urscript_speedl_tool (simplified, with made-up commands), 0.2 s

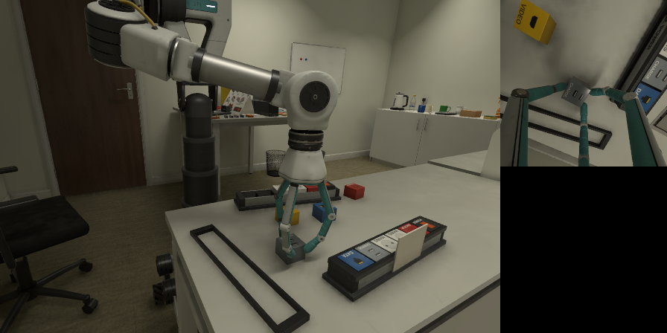R 98 303 448, 0 100 0, 45 0 -90, 44, tips 0 -45 200, 17 10 199, -17 11 200. Camera 337, 1 29 96, 100 -2 0

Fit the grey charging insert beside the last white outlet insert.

speedl(in_tool([0.000, 0.000, 0.000, 0.00, 0.00, 0.00]), a=5)
rq_move(196)
set_thumb([0.000, 0.013, -0.002])
set_index([-0.002, -0.004, 0.006])
set_middle([0.000, 0.000, 0.000])
